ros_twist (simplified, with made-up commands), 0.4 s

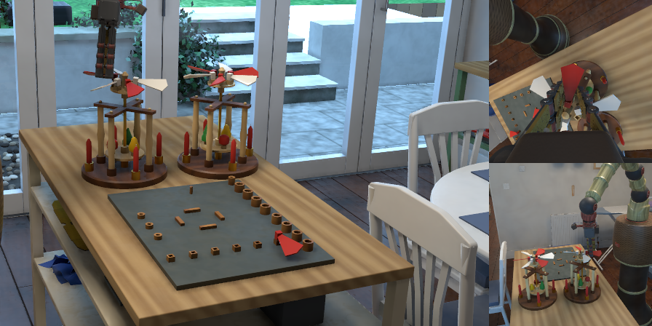R 595 287 1082, -19 -18 -97, 49 83 -25, 26. Base. Camera -308 -1543 1561, 56 75 -33, 81 -58 5

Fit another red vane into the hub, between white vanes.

twist: {linear: {x: 0.002, y: 0.001, z: -0.010}, angular: {x: 0.00, y: 0.00, z: 0.02}}
gripper: {position: 0.037}
cmd_vel: {linear: {x: 0.000, y: 0.000}, angular: {z: 0.000}}
